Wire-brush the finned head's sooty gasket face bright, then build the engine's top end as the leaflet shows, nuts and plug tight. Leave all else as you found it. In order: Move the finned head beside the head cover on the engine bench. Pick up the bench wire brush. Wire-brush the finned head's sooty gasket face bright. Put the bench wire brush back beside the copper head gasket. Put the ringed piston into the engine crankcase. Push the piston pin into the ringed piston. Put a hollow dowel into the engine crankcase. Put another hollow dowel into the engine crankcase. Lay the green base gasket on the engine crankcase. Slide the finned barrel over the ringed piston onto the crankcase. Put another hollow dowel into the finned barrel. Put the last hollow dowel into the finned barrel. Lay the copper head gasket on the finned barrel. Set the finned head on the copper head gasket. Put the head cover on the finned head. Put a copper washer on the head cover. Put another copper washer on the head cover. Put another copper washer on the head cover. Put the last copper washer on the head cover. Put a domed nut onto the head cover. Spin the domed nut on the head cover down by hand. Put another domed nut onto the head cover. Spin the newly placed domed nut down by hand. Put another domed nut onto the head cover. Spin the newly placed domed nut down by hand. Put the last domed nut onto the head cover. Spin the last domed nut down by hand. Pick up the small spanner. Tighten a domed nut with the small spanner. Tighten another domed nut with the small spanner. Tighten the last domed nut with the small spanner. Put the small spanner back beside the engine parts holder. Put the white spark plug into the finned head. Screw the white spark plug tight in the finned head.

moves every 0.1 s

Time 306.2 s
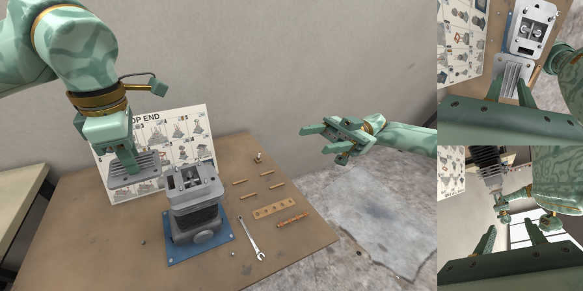C541 R553557324407487465536498407060e621540277 L459559307499600500537500407032e392524288 E500541

L548497504
L537508503500501499500
L528512502
L520511502
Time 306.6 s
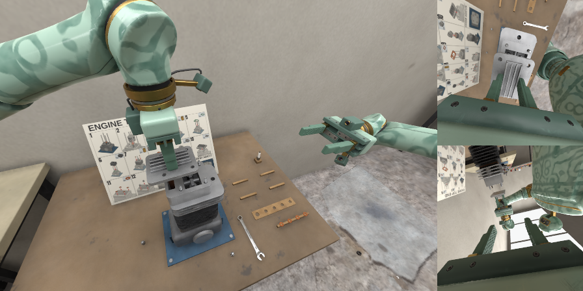C541 R553557324407487465536498407060e621540277 L476560308500600499536499407032e407524297 E500541

L514509501
L508505500
L504503500501500500500
L502501500
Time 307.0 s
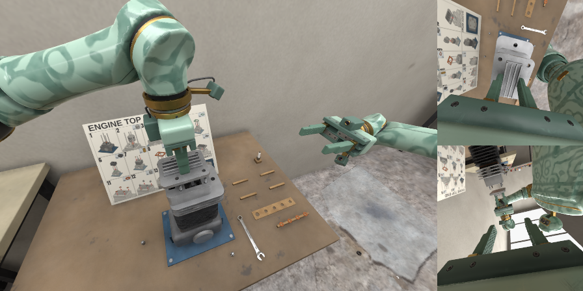C541 R553557324407487465536498407060e621540277 L480563309500600500536500407032e411526299 E500541

hold
hold
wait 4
L500500500
L500502501
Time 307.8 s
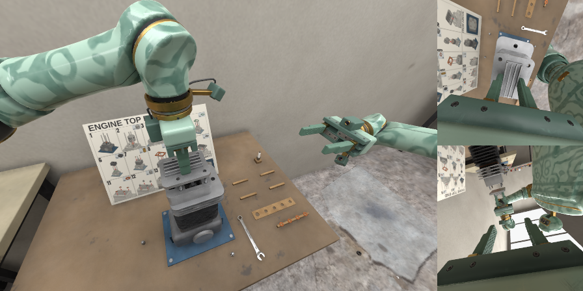C541 R553557324407487465536498407060e621540277 L481564309500600500535500406032e411526299 E500541

L500503501
L500503501
L499503501
L499503502500501500500
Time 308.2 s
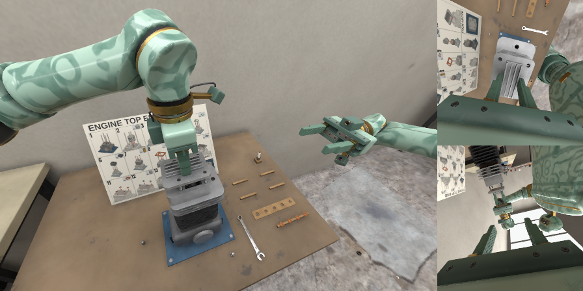C541 R553557324407487465536498407060e621540277 L480565310500600500535500406032e411527299 E500541

L500503502
L500503501
L500503501
L499503501
